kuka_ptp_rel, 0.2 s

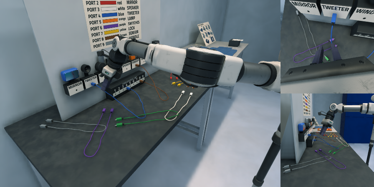R joints -36 104 94 76 -85 -69 -44, 949 -25 165, 47 1 -88, 2 -100 0, 27. Torso joints 644. Base. Camera 572 601 497, 27 -84 -47, -96 -29 -4

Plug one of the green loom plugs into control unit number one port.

PTP_REL {A1 -1.84, A2 1.15, A3 3.99, A4 7.78, A5 4.44, A6 -1.74, A7 -20.03}
